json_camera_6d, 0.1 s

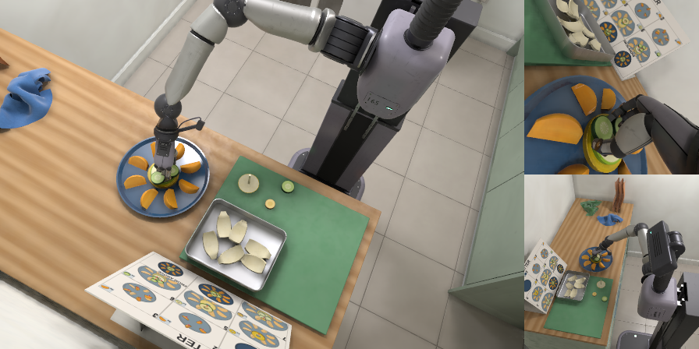R -265 -11 1056, -10 44 89, -16 88 -45, 24, tips 13 13 104, 12 61 105, 6 37 57, -8 35 51. Base. Camera 1016, 10 -42 -90
{"arm": {"position": [-0.265, -0.011, 1.056], "rotation": [0.982, 0.189, 0.018, -0.161, 0.879, -0.448], "gripper": 0.024, "thumb": [0.013, 0.013, 0.104], "index": [0.012, 0.061, 0.105], "middle": [0.006, 0.037, 0.057], "ring": [-0.008, 0.035, 0.051]}, "base": [0.000, 0.000, 0.000]}

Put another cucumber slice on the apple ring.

{"arm": {"position": [-0.265, -0.011, 1.056], "rotation": [0.982, 0.189, 0.017, -0.161, 0.879, -0.448], "gripper": 0.029, "thumb": [0.012, 0.008, 0.104], "index": [0.012, 0.064, 0.105], "middle": [0.006, 0.037, 0.057], "ring": [-0.008, 0.035, 0.051]}, "base": [0.000, 0.000, 0.000]}
